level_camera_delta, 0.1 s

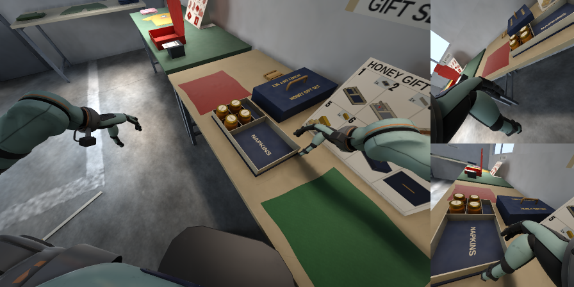R 265 399 279, -50 87 5, 19 6 98, 72, tips 12 -3 105, 18 82 105, 3 81 105. L -302 367 301, 0 100 0, -46 0 -89, 63, tips 13 -1 105, 17 -78 106, 4 -77 105. Base. Camera 511, -3 81 58, 100 4 0

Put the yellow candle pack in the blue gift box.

R543501467498509495500t500500500i500500500m500500500 L500500500500500500501t500500500m500500500 B500500500
